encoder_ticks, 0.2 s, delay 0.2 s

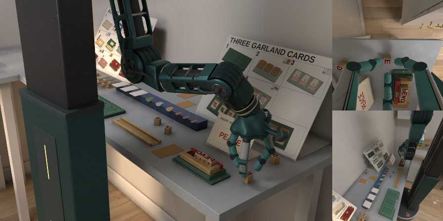R joints 85 7 93 30 -74 130, 169 -380 893, 0 0 -100, -81 59 0, 38, tips 0 -27 152, 24 14 152, -24 14 152. Torso joints 811. Base. Camera -588 -870 1406, 64 66 -38, 72 -69 0
3010,2128,3111,2388,1206,3528,38,0,-27,152,24,14,152,-24,14,152,811,0,0,2048

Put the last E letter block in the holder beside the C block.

3008,2126,3081,2393,1237,3511,14,0,-18,151,15,8,150,-13,7,151,811,0,0,2048
